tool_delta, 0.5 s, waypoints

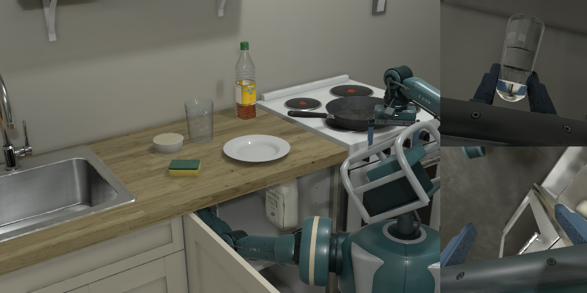R 474 641 1432, 0 100 0, -97 0 26, 110. L -212 968 1811, -26 52 81, -94 7 -34, 38. Camera 1108, -2 40 92, 100 5 0

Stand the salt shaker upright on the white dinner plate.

R500500500 L509498419483480493490
